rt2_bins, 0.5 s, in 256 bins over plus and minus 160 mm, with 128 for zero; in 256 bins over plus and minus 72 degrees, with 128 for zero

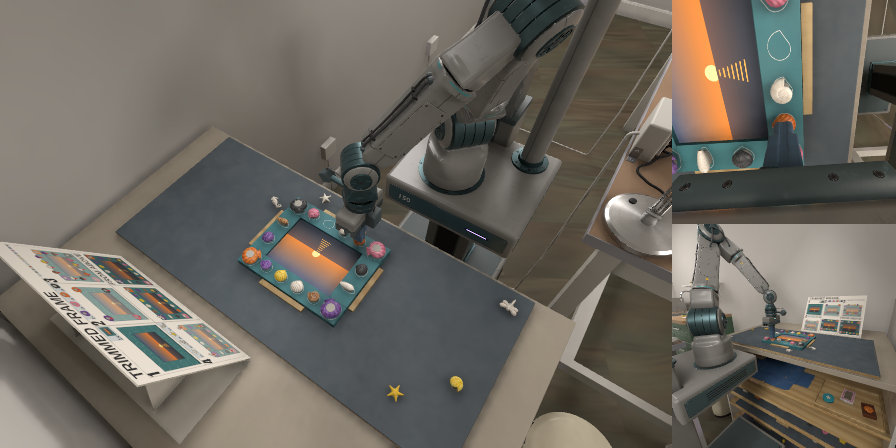R 369 -73 56, 1 1 -100, -100 -1 -1, 0. Base. Camera 817 228 864, -45 -37 -82, -59 81 -4

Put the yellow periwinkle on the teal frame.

0 138 149 156 128 128 144 162 128 128 128
